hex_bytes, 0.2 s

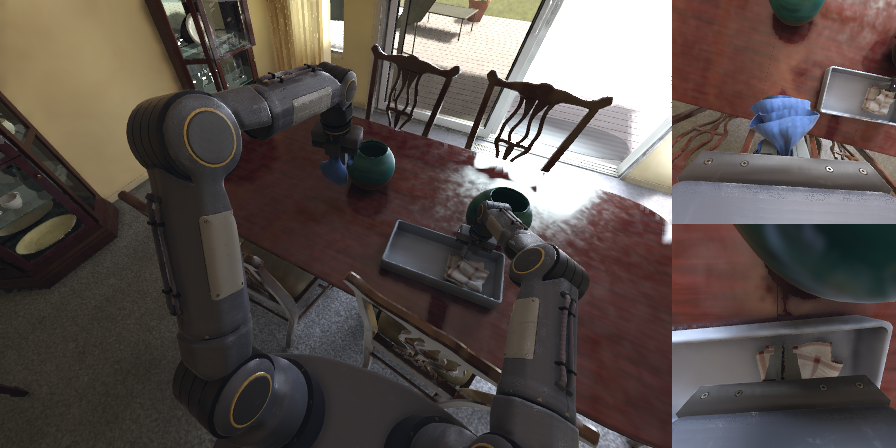R 453 812 519, 2 100 5, 91 0 -41, 2. L 8 459 564, 6 98 16, 95 0 -33, 12. Base. Camera 1578, 0 78 63, 100 0 0

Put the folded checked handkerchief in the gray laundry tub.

7F27EB8007CD7F67FDF27800800800800800800EE0800800800
